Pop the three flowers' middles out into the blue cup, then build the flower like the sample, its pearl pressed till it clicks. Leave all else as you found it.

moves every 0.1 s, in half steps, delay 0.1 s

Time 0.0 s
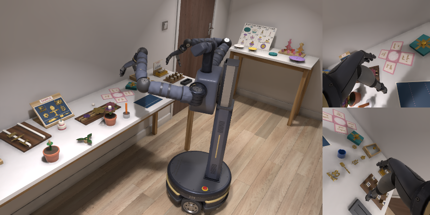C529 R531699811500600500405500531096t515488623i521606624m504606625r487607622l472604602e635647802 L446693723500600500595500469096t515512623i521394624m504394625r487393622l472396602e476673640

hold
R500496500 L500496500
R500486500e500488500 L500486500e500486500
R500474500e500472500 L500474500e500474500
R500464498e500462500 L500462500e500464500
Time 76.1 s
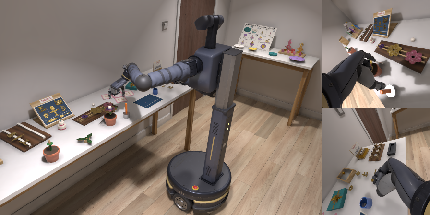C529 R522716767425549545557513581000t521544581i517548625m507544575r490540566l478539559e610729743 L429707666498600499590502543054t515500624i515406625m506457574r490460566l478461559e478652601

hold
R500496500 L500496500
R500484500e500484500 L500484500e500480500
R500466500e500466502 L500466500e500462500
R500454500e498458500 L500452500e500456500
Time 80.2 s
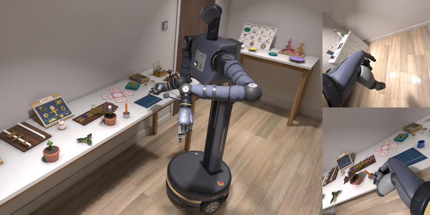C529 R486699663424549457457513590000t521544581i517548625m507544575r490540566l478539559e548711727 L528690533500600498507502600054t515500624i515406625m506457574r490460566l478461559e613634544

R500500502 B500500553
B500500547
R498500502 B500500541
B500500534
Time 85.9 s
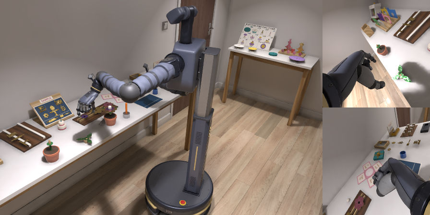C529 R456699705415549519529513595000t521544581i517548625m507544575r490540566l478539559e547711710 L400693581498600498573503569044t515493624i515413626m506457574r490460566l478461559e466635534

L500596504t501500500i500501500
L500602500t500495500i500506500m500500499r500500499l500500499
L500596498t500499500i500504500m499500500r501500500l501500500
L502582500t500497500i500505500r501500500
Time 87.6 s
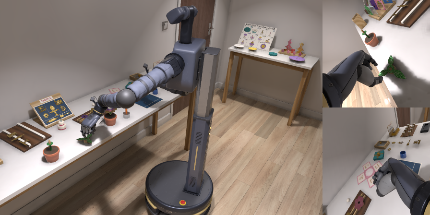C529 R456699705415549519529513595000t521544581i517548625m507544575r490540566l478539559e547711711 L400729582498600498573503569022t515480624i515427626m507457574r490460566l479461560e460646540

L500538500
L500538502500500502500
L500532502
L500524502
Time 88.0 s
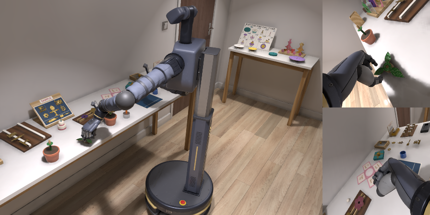C529 R456699705415549519529513595000t521544581i517548625m507544575r490540566l478539559e547711711 L400736582498600498573503568022t515480624i515427626m507457574r490460566l479461560e459649542

L502512500
L502504500
hold
hold
Lt500495500i500506500
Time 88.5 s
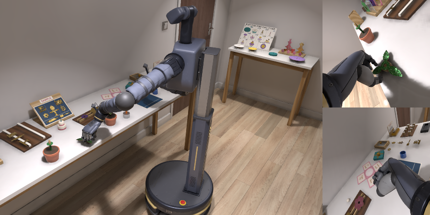C529 R456699705415549519529513595000t521544581i517548625m507544575r490540566l478539559e547711711 L400740582498600498573503568022t515480624i515427626m507457574r490460566l479461560e459651543

hold
Lt500495500i500507500
Lt500496500i500507500
Lt500496500i501507500
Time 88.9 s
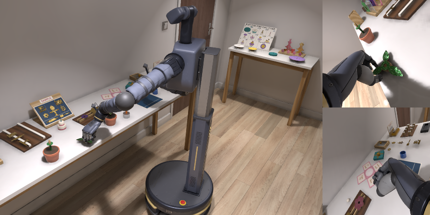C529 R456699705415549519529513595000t521544581i517548625m507544575r490540566l478539559e547711711 L400739582498600498573503568014t515474624i515434626m507457574r490460566l479461560e459651543

Lt500496500i501507500
Lt500497499i501505498l500500499
Lt501492498i501509497m500500498r500500498l500500498
Lt501487496i502512495m500500497r500500497l501500497
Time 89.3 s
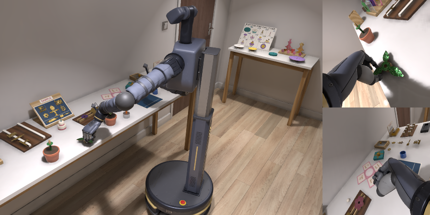C529 R456699705415549519529513595000t521544581i517548625m507544575r490540566l478539559e547711711 L400739582497600498573503568011t515474625i516438626m507457574r490460566l478461560e459651543

Lt501486496m500500497r500500497
Lt501486496i502513496m500500497r500500497l501499497
Lm500500497r500500497
Lm500500497r500500497l500500498
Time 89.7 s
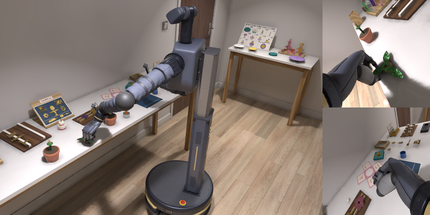C529 R456699705415549519529513595000t521544581i517548625m507544575r490540566l478539559e547711711 L400739582497600498573503568009t515472624i516438625m507457571r490460563l479460557e459651543

Lm500500497r500500497l500500498
hold
L500496500t502487497m500500497r500499497l500499498
L498482498
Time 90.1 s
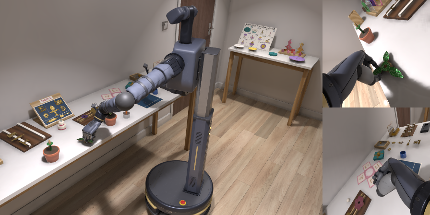C529 R456699705415549519529513595000t521544581i517548625m507544575r490540566l478539559e547711711 L400739582498600498573503568009t515472624i516438626m507456567r490460559l479460554e459651543

L496462496m500500497l500499498
L490444486
L478432472500498500500m500499498r500499499l500499499
L461434448500494500500
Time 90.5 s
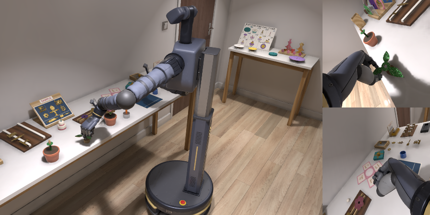C529 R456699705415549519529513595000t521544581i517548625m507544575r490540566l478539559e547711711 L398730580497600498573503568010t515472624i516438626m507456563r490459557l478459551e461647540

L447442427500492500500
L439448417500490500500r500498499e510470486
L437450413500490500500
L437450415500492500500
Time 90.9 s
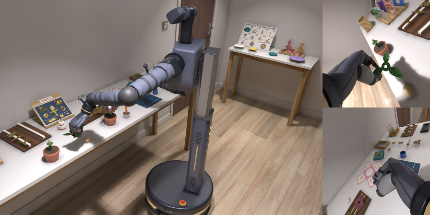C529 R456699705415549519529513595000t521544581i517548625m507544575r490540566l478539559e547711711 L386717564498600498568503573010t516472624i516438626m507455563r490457556l478458551e464641536

L439450415500492500500
L443454421500492500500
L449460431500492500500
L463470452498494502500
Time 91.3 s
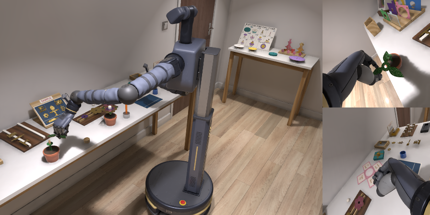C529 R456699705415549519529513595000t521544581i517548625m507544575r490540566l478539559e547711711 L373707545499600499564502577010t516472624i516438626m507455563r490457556l478458551e463638536

L478482470498496502500
L490490486
hold
hold
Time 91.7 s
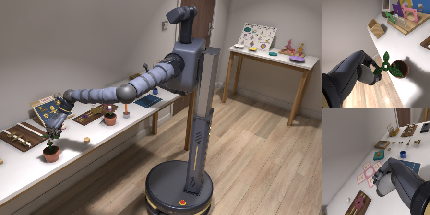C529 R456699705415549519529513595000t521544581i517548625m507544575r490540566l478539559e547711711 L369703539498600498562503579010t516472624i516438626m507455563r490457556l478458551e462638537

hold
hold
L488516502502502502500
L478532504502504504500
L476536504502504504500
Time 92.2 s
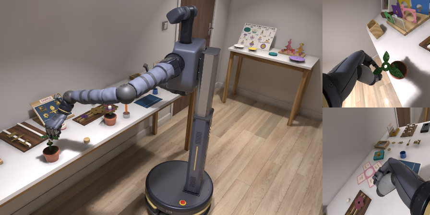C529 R456699705415549519529513595000t521544581i517548625m507544575r490540566l478539559e547711711 L367706540497600499562503578010t516472624i516438626m507455563r490457556l478458551e461638538

L478534502504502504500
L486528502502502504500
L496522502
L500520500500500500500
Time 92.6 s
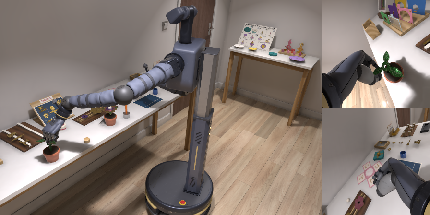C529 R456699705415549519529513595000t521544581i517548625m507544575r490540566l478539559e547711711 L363713540494600500564503577010t516472624i516438626m507455563r490457556l478458551e458642541

L500518500e494502506
Le498496502
L500502500
hold
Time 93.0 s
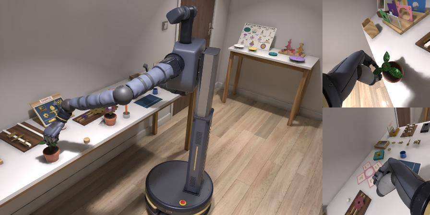C529 R456699705415549519529513595000t521544581i517548625m507544575r490540566l478539559e547711711 L363716540495600500564503577010t515472624i516439625m507455563r490457556l478458551e457642542

hold
Lt501493498i501506498
Lt499500500i500501500
Lt500502500i500499500
Lt500503500i500497500
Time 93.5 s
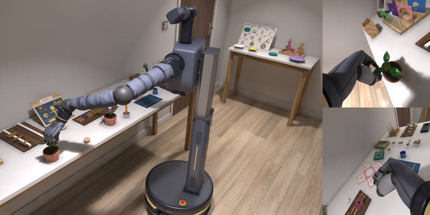C529 R456699705415549519529513595000t521544581i517548625m507544575r490540566l478539559e547711710 L363716540495600500564503577011t515473624i516438626m507455563r490457556l478458551e457642542

Lt501503500i500496500
hold
Lt500501500i500496500m500501504r500502504l501502502
Lt499499500m500502507l500501503
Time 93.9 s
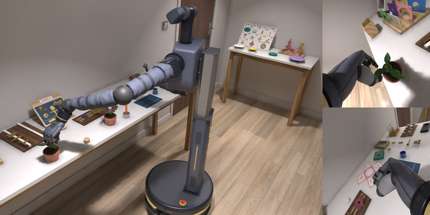C529 R456699705415549519529513595000t521544581i517548625m507544575r490540566l478539559e547711710 L363716540495600500564503577016t515476624i516434626m507455563r490457556l478458551e457642542

Li499498500m499501509r500502507l501502505
Ll500500504
Lm500500502r500500504l500500502
Lm500500502r500500502l500500502
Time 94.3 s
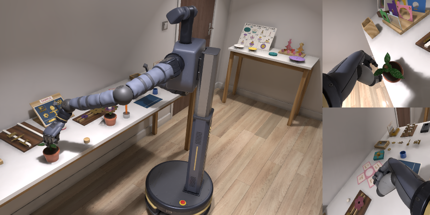C529 R456699705415549519529513595000t521544581i517548625m507544575r490540566l478539559e547711710 L363716540495600500564503577016t515476624i515431626m506457571r490460563l478460556e457642542

Lr500500502
L502488502t500508500i500493500
L502470508t500516500i500484500m500499501r500500501l500500501
L508458532500506500500t500523500i500478500m500499501
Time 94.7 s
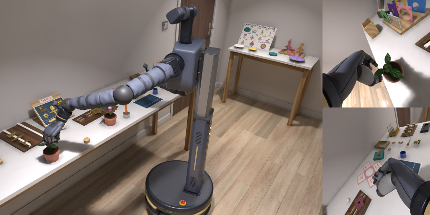C529 R456699705415549519529513595000t521544581i517548625m507544575r490540566l478539559e547711710 L363715540495600500564503577019t515477624i515429626m506457573r490459565l478460558e457642542

L515454570500516500500t500526500i500475499
L521456596498522500500t500521499i500480498l501501501
L523460612498524498500
L525466618500524498500
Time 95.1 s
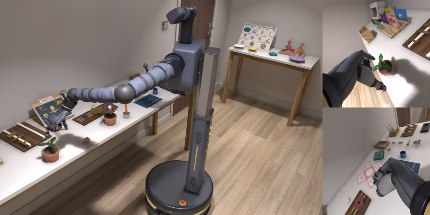C529 R456699705415549519529513595000t521544581i517548625m507544575r490540566l478539559e547711710 L367704557495600500573504568067t515509624i515397625m506456574r490460566l479461559e459639540

L527478622500524498500e484494514
L527490622500524498500e476494522
L525500622500526498500
L527508624500526498500
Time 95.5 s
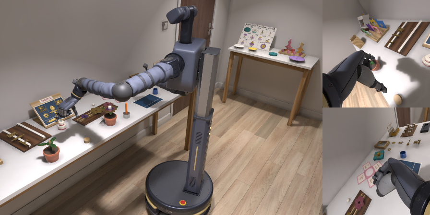C529 R456699705415549519529513595000t521544581i517548625m507544575r490540566l478539559e547711710 L372700584496600501584503553070t515511623i515396624m506456574r490460566l479461559e456638542

L527514624500524498500
L527518622500524498500
L527518622500524498500e461516556
L527522620500524500500e461516562
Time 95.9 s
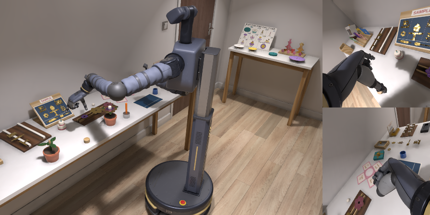C529 R456699705415549519529513595000t521544581i517548625m507544575r490540566l478539559e547711710 L378704611497600501593502536070t515511623i515396624m506456574r490460566l479461559e449642552

L525526620500524500500e465520564
L525532618500526498500e467524570
L525538616498526498500e471528574
L525546614500524500500e475530580
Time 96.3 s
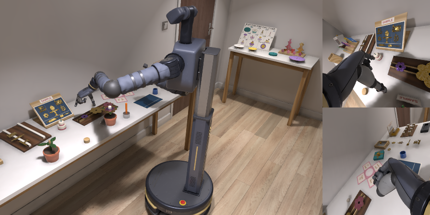C529 R456699705415549519529513595000t521544581i517548625m507544575r490540566l478539559e547711710 L383709635498600501598502520070t515511623i515396624m506456574r490460566l479461559e440646566

L525552612500524500500
L525554606500524500500
L521554596500522500500
L517546578500518500500
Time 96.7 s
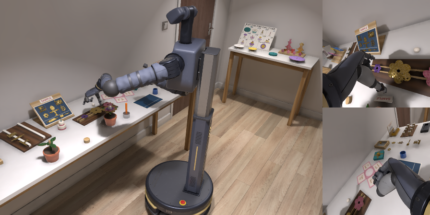C529 R456699705415549519529513595000t521544581i517548625m507544575r490540566l478539559e547711710 L388720660499600500600501502070t515511623i515396624m506456574r490460566l479461559e436654584

L511532554500512500500e500514544
L506518528500508500500e498502524
L502506510
hold
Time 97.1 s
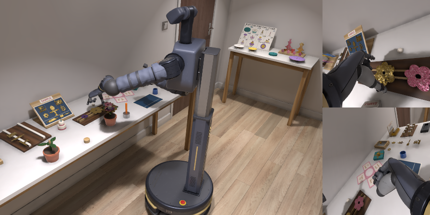C529 R456699705415549519529513595000t521544581i517548625m507544575r490540566l478539559e547712710 L391728673499600499600501491070t515511623i515396624m506456574r490460566l479461559e436658594

hold
hold
hold
L502516500t500494501i500505501
L502532498
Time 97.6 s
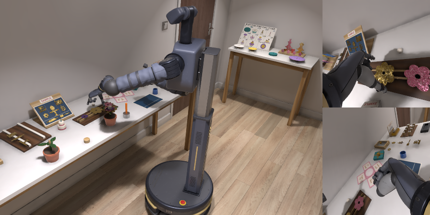C529 R456699705415549519529513595000t521544581i517548625m507544575r490540566l478539559e547712710 L391728673499600500600501491069t515511623i515396624m506456574r490460566l479461559e436658594

L500540498t500496501i500502501
L500538500502498500500t500494501i500501500m500500499l500500499
L500532500t500499500i500498499m500500501l500500501
L500524500500500500500t500497500i501500500m500501500l500499500
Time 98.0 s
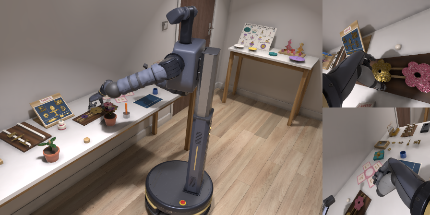C529 R456699705415549519529513595000t521544581i517548625m507544575r490540566l478539559e547712710 L391737673499600501600501492058t515503625i515403626m506456574r490460566l479461559e437662596

L500514500t500493501i500506501m500500498r500500498l500499498
L502504500t500502500i500499500m500499500r500500501l501500500
Lm500500501r500500501l500501501
Lt500505499i500496499
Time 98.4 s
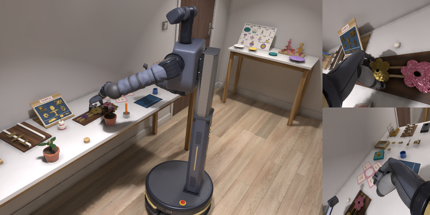C529 R456699705415549519529513595000t521544581i517548625m507544575r490540566l478539559e547712710 L391739673499600500600501491056t515501625i515404626m506456573r490460566l479461559e438664597

Lt500498499i500502499
hold
Lt500496500i500503500
Lt500495500i500505500
Lt500494500i500505500
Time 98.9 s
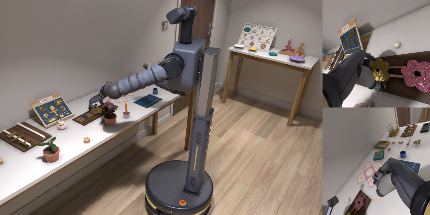C529 R456699705415549519529513595000t521544581i517548625m507544575r490540566l478539559e547712710 L391739672499600500600501492055t515501624i515405625m506457575r490460566l479461560e438664596

Lt500495500i500504500
Lt500499500i499500500
Lt500493501i500508501m500500499r500500499l500499499
Lt501484500i501517500m500500497r500500497l501500497
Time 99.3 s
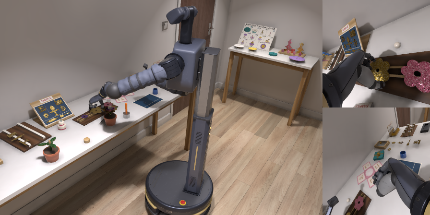C529 R456699705415549519529513595000t521544581i517548625m507544575r490540566l478539559e547712710 L391739672499600500600501492049t515496624i515409625m506457575r490460566l479461560e438664596

Lt501477499i502523499l501500497
Lm500500497r500500497l501499497
Lt501477498i502522499m500500497r500500497l501500497
Lm500500497l500500498
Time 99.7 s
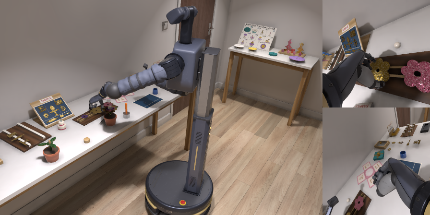C529 R456699705415549519529513595000t521544581i517548625m507544575r490540566l478539559e547712710 L391739672499600500600501492045t515494625i515412626m506457571r491460563l479461557e438664596

Lm500500497r499500497l500500498
hold
L500496500m500500497r500499497l500499498
L498480494
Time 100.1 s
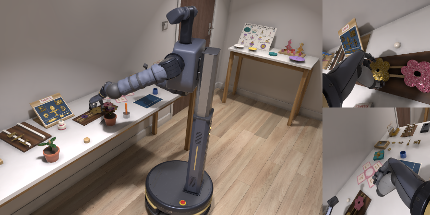C529 R456699705415549519529513595000t521544581i517548625m507544575r490540566l478539559e547712710 L391739672499600500600501492045t515494625i516411626m506457568r490460560l479460554e438664596

L496464482500498500500m500500497r500499498l500499498
L487462448500494500500e495472452
L479466412500492500500e499468426
L475470390500490500500i500522498m500499498r500499499l500499499e507470410
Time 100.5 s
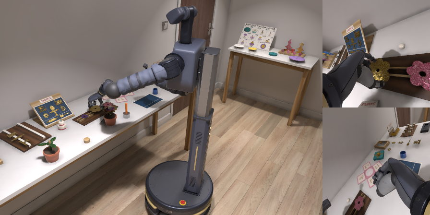C529 R456699705415549519529513595000t521544581i517548625m507544575r490540566l478539559e547712710 L391734670499600500600501493045t515494625i516411626m506457565r490459557l479459552e437660591

L473472382500488498500e515470408
L471472380500488498500e521470412
L471474382500488500500e525470418
L471474382500490500500e529470422
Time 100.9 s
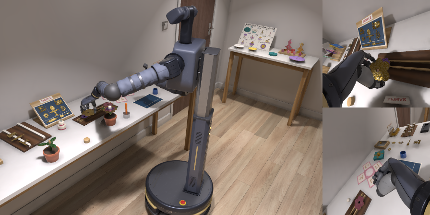C529 R456699705415549519529513595000t521544581i517548625m507544575r490540566l478539559e547711711 L384727641500600500600500502045t515494625i514412625m506456563r490458556l478458551e440653571

L471472380500490500500e533470426
L471472380500488500500e535470432
L473474380500488500500e537472438
L473474380498488500500e537476446
